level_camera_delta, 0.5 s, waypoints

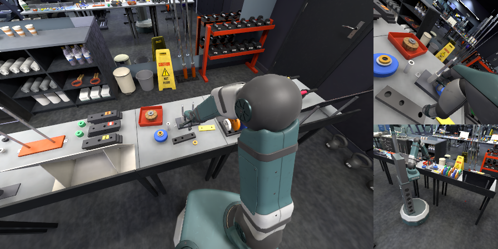R 8 645 490, -5 100 -2, -26 1 96, 48, tips 15 15 124, 21 79 125, 4 79 126. Base. Head 11 53. Camera 1543, 0 79 61, 100 0 0

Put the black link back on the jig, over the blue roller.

R494562479503489495501t500500500i500500500m500500500 B500500500
